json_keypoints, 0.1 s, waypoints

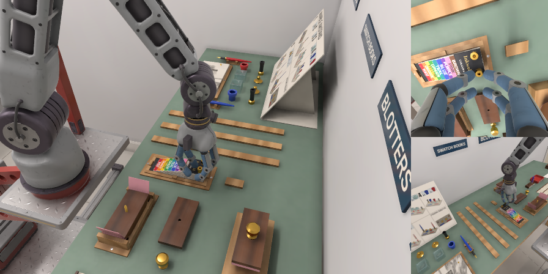R 662 93 913, -1 -6 -100, 98 -21 1, 14, tips 18 -15 146, 18 15 147, -18 13 146, -18 -13 145. Base. Camera 845 -433 1498, -22 73 -65, 96 29 0
{"arm": {"points": [662.6, 100.5, 1032.9, 645.0, 96.4, 913.0, 678.4, 89.2, 913.3], "thumb": [18.3, -15.1, 146.3], "index": [18.4, 15.1, 146.6], "middle": [-18.4, 13.3, 145.7], "ring": [-18.4, -13.1, 145.5]}, "base": [0.0, 0.0, 0.000]}

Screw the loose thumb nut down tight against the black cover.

{"arm": {"points": [669.1, 101.2, 1032.8, 658.6, 86.2, 913.0, 689.0, 102.8, 913.2], "thumb": [18.3, -16.1, 146.3], "index": [18.4, 15.2, 146.9], "middle": [-18.4, 15.0, 146.7], "ring": [-18.4, -14.9, 146.5]}, "base": [0.0, 0.6, 0.000]}
